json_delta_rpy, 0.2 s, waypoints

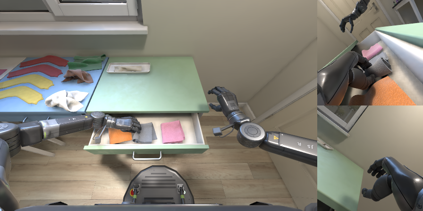R 471 -259 861, 71 12 -70, 69 12 72, 45, tips 15 17 124, 21 77 125, 4 77 126, -13 77 121, -27 79 109. L 385 132 657, 0 -49 -87, 0 87 -49, 7, tips 16 -40 122, 21 -63 126, 4 -62 125, -13 -57 122, -27 -58 109. Base. Head 0 48. Camera 128 -1 1290, 58 0 -82, 0 -100 0

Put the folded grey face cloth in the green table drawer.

{"right": {"position": {"x": 0.2, "y": 0.0, "z": -0.1}, "grip": 0.48, "thumb": {"thumb_x": 0.1, "thumb_y": 0.2, "thumb_z": 0.0}, "index": {"index_x": -0.1, "index_y": -0.7, "index_z": 0.0}, "middle": {"middle_x": 0.0, "middle_y": -0.8, "middle_z": -0.1}, "ring": {"ring_x": 0.0, "ring_y": 0.2, "ring_z": 0.0}, "little": {"little_x": -0.1, "little_y": -0.7, "little_z": 0.0}}, "left": {"position": {"x": 0.2, "y": 1.3, "z": -1.5}, "rotation": {"roll": 0.1, "pitch": 0.0, "yaw": 0.0}, "grip": 0.00, "thumb": {"thumb_x": 1.6, "thumb_y": -12.2, "thumb_z": -4.9}, "index": {"index_x": -1.2, "index_y": 11.4, "index_z": -3.7}, "middle": {"middle_x": 0.2, "middle_y": 5.8, "middle_z": -2.3}, "ring": {"ring_x": 0.1, "ring_y": 0.8, "ring_z": -0.2}, "little": {"little_x": 0.0, "little_y": 0.1, "little_z": 0.0}}, "head": {"pan": -0.1, "tilt": 0.0}}
